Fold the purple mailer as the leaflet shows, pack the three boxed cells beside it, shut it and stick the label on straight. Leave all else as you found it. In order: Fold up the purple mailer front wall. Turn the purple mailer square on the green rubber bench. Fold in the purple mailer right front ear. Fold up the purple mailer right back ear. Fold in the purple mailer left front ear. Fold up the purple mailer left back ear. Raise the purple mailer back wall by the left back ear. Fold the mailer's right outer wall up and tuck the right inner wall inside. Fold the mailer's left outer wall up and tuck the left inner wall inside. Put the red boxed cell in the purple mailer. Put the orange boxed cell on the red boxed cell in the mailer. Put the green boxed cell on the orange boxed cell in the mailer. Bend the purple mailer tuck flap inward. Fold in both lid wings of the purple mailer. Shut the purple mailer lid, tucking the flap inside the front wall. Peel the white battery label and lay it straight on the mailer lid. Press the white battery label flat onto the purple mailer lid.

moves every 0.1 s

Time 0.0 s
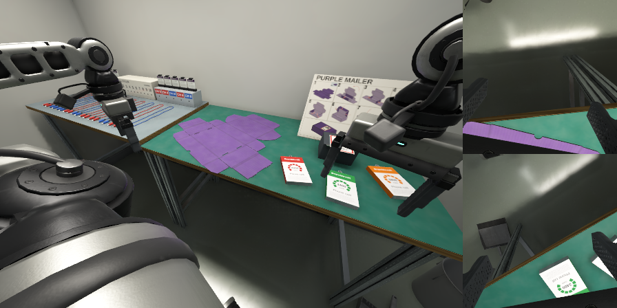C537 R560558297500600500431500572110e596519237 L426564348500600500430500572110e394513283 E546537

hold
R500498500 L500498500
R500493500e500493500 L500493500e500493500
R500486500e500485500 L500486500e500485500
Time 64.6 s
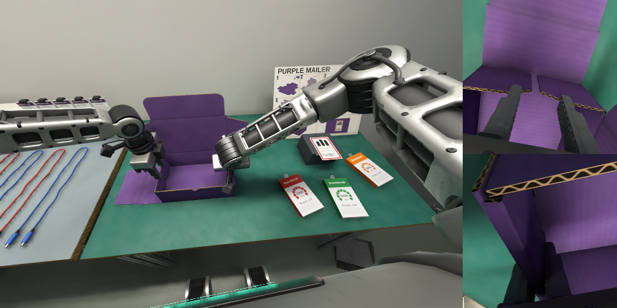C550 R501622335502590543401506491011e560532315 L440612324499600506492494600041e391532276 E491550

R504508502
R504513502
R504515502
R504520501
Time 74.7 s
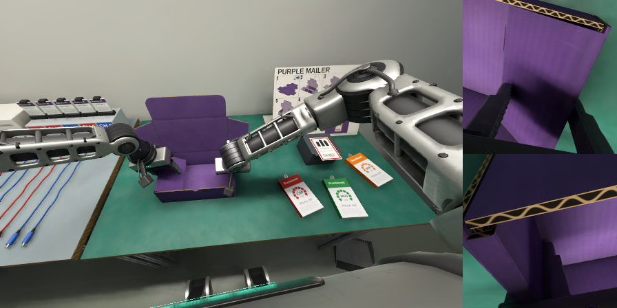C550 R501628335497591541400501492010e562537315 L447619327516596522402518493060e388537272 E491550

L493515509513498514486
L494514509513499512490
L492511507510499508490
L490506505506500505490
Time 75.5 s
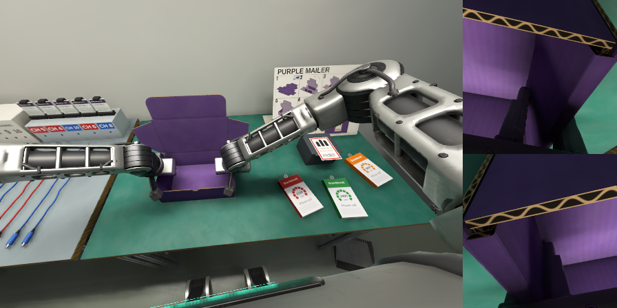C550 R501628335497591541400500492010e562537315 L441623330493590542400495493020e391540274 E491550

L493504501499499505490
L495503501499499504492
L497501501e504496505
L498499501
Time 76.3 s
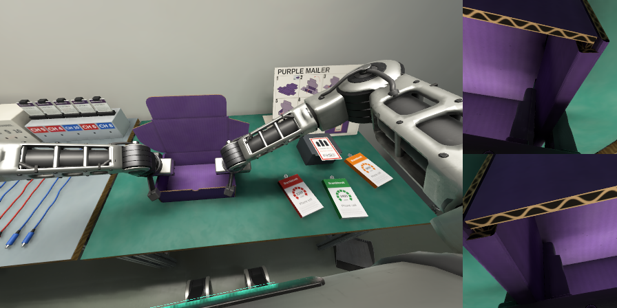C550 R501628335497591541400500492010e562537315 L440623330491590542400494492011e391539274 E491550

L497514501
L498517501
L497522501
L497524500
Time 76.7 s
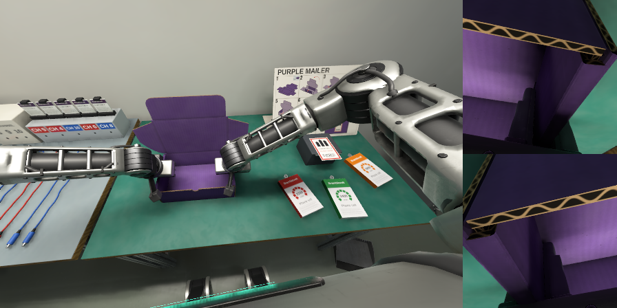C550 R501629335497591541400501492010e562537315 L440626330492590543400495492012e391541275 E491550

L497522499
hold
hold
hold
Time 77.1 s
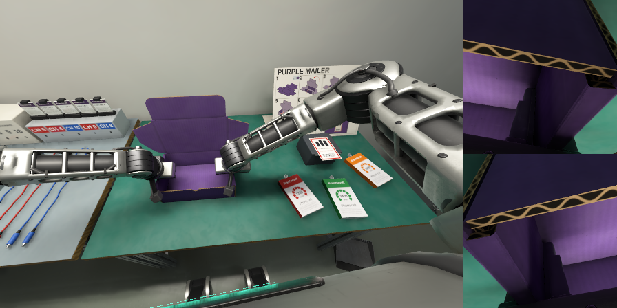C550 R501628335497591541400501492010e562537315 L440628331492590542400495493011e391542275 E491550

R501504501501500500513 L500508500499499499511
R501496501501500500519 L501499500499499495517
R501483501e503486501 L501486500
R500470499501500501508 L500472500501500500507e495484497
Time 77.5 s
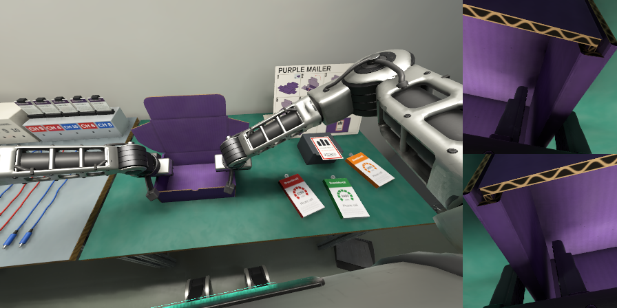C550 R502622334497591541400501492037e563533314 L440622329497591541400500492036e389539272 E491550

R502463492498500500500 L500463493498500500500e493475495
R505461486495499500522 L498461486495501500505e491474491
R513465481493498499500 L494467478492505501500e487479485
R522469480492497499532 L488472474491511502500
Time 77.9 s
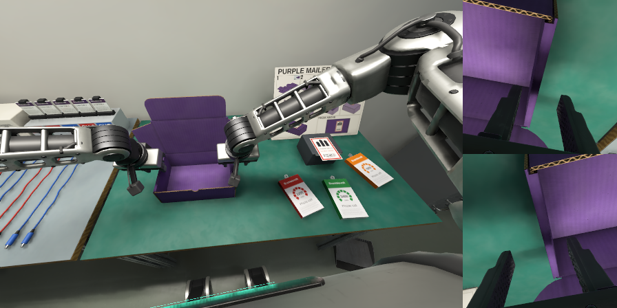C550 R506607328497594534400500490073e569522313 L438608322498594533400498497040e385530267 E491550

R534478481491495498500 L481482470490519503500
R543487483491492498514 L475490467490526503500
R548498484491492498500 L472493466490528504500
R548506485492492497500 L471493466490529504500
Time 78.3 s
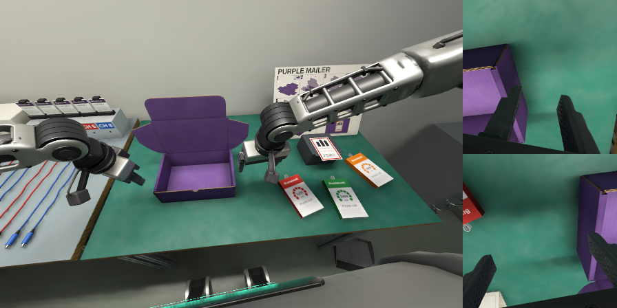C550 R522602321497597523402501481102e588517306 L429603310502598521405496530040e377526253 E491550

R548514486492492497500e545515475 L471493467490529505500
R548518486491492498500e546525470 L471493467490529505500
R549520486491492498500e542524467 L471493466489529505500
R549520486492492497500e536520466 L472493468490528504500
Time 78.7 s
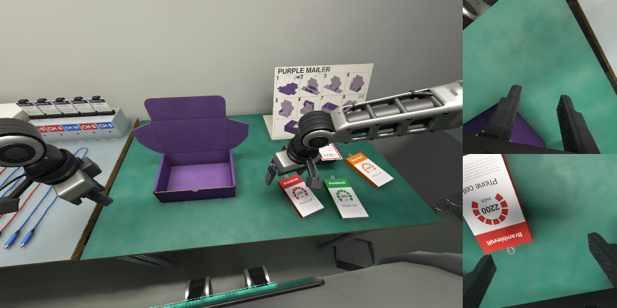C550 R545610314498600508405501467102e608525293 L415599293501600503430498571040e372526238 E491550

R549519486492491497500e531516465 L482496481494518503500
R545518488493492498500 L493499494
R528512493495495499500 L499501500
R509504497
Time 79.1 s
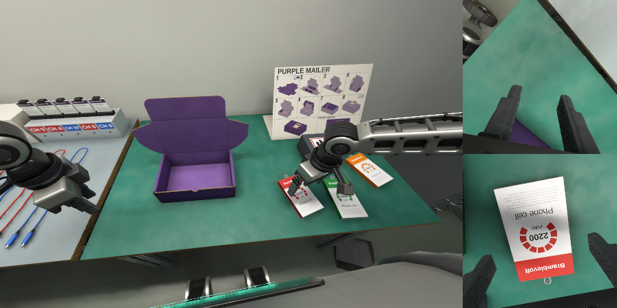C550 R561616310500600499409499459102e618530280 L412599290499600500438500578040e371526233 E491550

R500500500500500499500
hold
hold
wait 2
R500500499 L500500499
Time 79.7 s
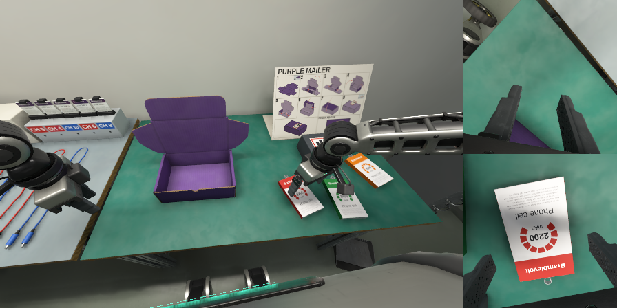C550 R561616310500600500409500459102e618530280 L412599290499600500438499578040e371526233 E491550

R500499499 L500499499
hold
hold
hold
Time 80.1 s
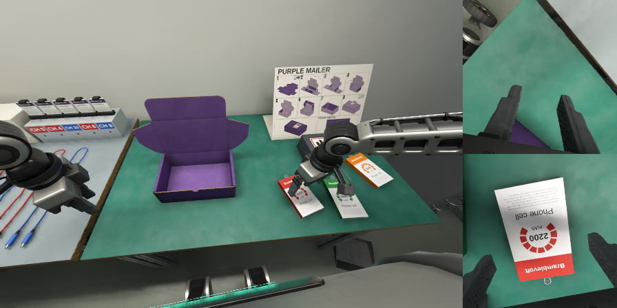C550 R560616310500600500409500459102e618530280 L412598290499600500438499578040e371526233 E491550

R501513500500502500500e498507501
R502524500500503500500e496514504
R502526500500503500500e495512506
R502523500500503500500
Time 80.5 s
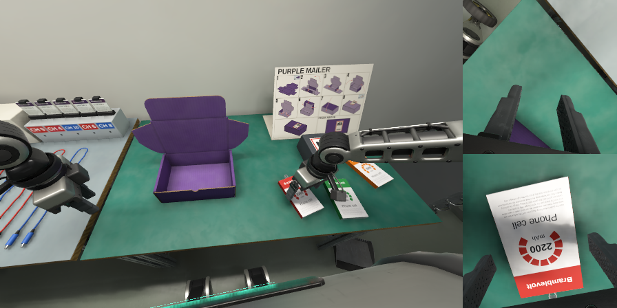C550 R561625310501600500407500463102e617533282 L412598290499600500438499578040e371526233 E491550

R501519500
R500515500
R500508500
hold
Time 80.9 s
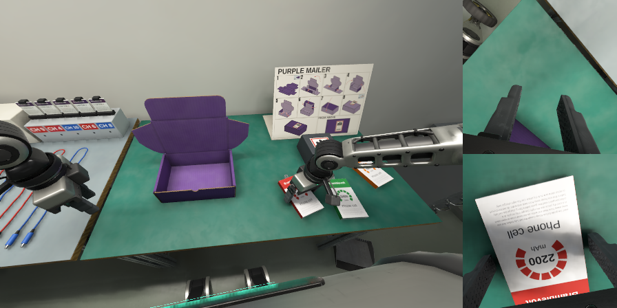C550 R561630310500600499407500463102e616536284 L412598290499600500438499578040e371526233 E491550

hold
R500500500500500500480
hold
hold
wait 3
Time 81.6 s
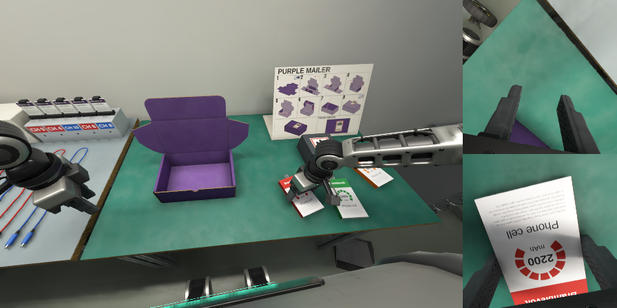C550 R561630310500600499407500463084e616536284 L412598290499600500438499578040e371526233 E491550

R500481500
R499463500500499500500
R492458501500496500500
R483464502500493500500
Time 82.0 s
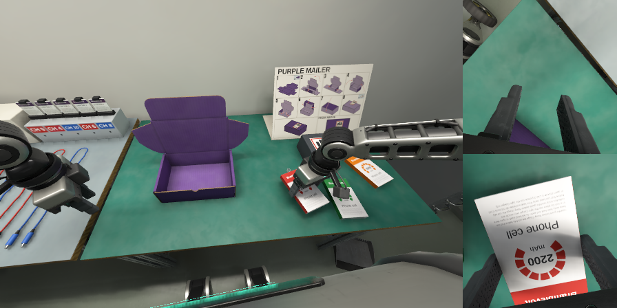C550 R560618310500600500408500461084e618532281 L412598290499600500438499578040e371526233 E491550

R468472504500487500500e485489523
R455478505500481500500e471489536
R448483506500478500500e461490542
R446486507500477500500 L500500500
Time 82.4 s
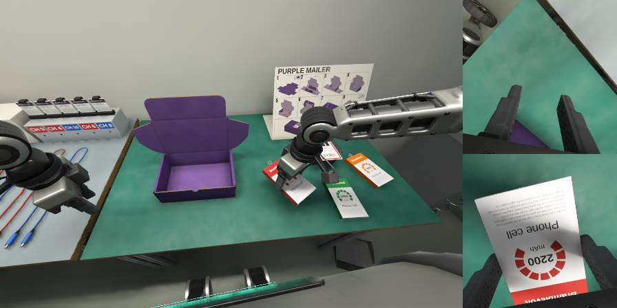C550 R543607312501600500421500439084e607527293 L412598290499600500438500578040e371526233 E491550

R444489508500477500500
R444493507500477500500
R444496508500478500500
R444498509500478501500e446500523
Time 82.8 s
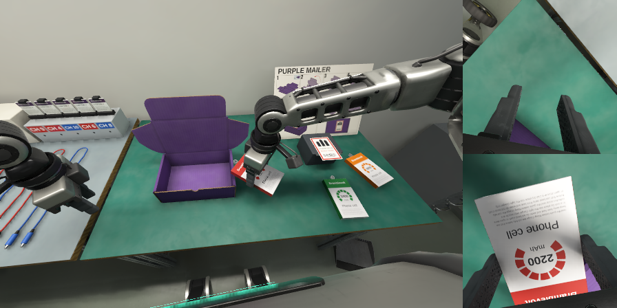C550 R521604315501600500443501418084e586526308 L412598290499600500438499578040e371526233 E491550

R443499509500477501500e447501518
R443500509500477501500e446503513
R443500509500477500500 Le500499500
R444499510501477500500
